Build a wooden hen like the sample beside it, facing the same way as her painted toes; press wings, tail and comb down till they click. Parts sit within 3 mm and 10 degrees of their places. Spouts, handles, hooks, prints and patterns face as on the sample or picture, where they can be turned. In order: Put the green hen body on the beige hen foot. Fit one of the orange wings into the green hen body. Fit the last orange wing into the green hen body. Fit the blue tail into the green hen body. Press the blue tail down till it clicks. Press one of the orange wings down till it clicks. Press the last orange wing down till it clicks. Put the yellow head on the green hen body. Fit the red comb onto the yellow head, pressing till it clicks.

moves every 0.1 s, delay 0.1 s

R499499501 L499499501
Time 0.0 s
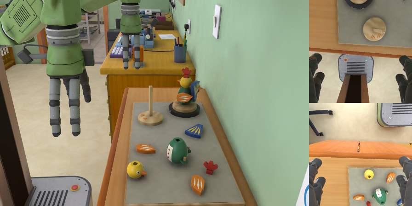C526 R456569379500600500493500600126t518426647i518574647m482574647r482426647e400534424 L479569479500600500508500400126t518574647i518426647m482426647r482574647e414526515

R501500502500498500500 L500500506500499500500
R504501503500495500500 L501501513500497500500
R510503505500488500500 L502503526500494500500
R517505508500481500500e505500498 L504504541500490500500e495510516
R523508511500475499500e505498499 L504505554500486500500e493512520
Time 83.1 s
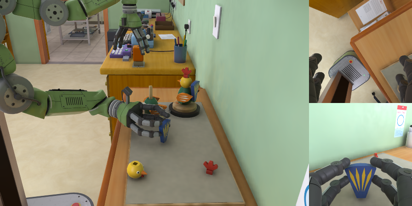C526 R504606429587503452452501413033t518476647i518524647m482527648r482472648e407569405 L473576540500600500585500447126t518574647i518426647m482426647r482574647e406534509

R499502499
hold
hold
Rt500490500i500510500m500510500r500490500
Rt500483500i500511501m500513501r500487501
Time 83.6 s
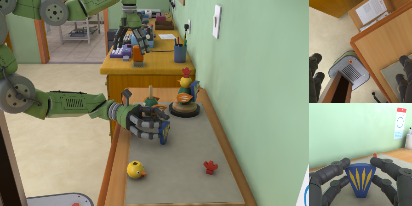C526 R504607429587502452451500413033t518476647i518524647m482528648r482472648e407569406 L473576540500600500585500447126t518574647i518426647m482426647r482574647e405534509

Rt500483499i500511500m500514501r500486501
Rt500490500i500511500m500512500r500488500
Ri500509499m500506498r500494498
Rt500499500m500502498r500498498
hold
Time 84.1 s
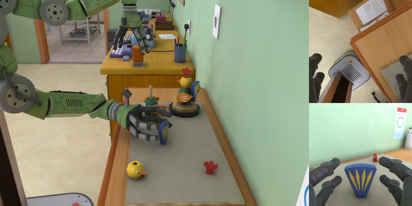C526 R504607429587502451451500413065t518458647i518539647m482543648r482457648e407569406 L473576540500600500585500447126t518574647i518426647m482426647r482574647e406534509

Rr500501499
hold
hold
hold
hold
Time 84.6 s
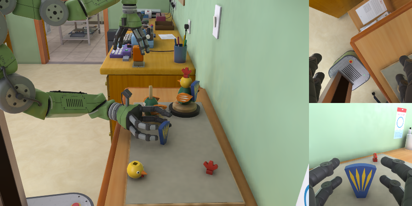C526 R504607429587502451451500413069t518458647i518543646m482543647r482458647e407569406 L473576540500600500585500447126t518574647i518426647m482426647r482574647e406534509

R499494499
R499487499
R499477499502500500500
R499470500506500501500
R500470499515501504500
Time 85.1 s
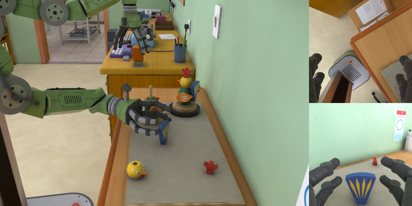C526 R504600429587504452452501412069t518458647i518543646m482543647r482458647e406569404 L473576540500600500585500447126t518574647i518426647m482426647r482574647e406534509

R501476499524502506500
R501485499534504508500
R501494499540507510500
R502500498542511512500
R503504498542514514500
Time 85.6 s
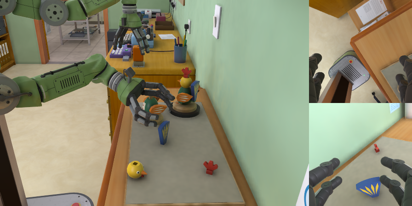C526 R505593429581541457443538427069t518458647i518543646m482543647r482458647e402567399 L473576540500600500585500447126t518574647i518426647m482426647r482574647e406534509

R502507498540517515500
R502508499538519516500
R503509499536522517500
R503510498535524519500
R503510497532526521500
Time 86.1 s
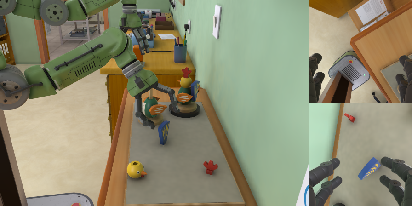C526 R506598429555580476417551479069t518458647i518543646m482543647r482458647e407565404 L473576540500600500585500447126t518574647i518426647m482426647r482574647e406534509

R504510497529527522500
R504509498524527523500
R503508498520525522500
R502506498514518517500
R500504498508511511500
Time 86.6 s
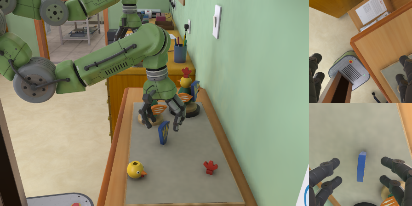C526 R507604429511599505410508542069t518458647i518543646m482543647r482458647e425562408 L473576540500600500585500447126t518574647i518426647m482426647r482574647e405534509

R499501499503505505500
R499500499501502501500
hold
hold
R499500500t500503500i500497500m500498499r500503500
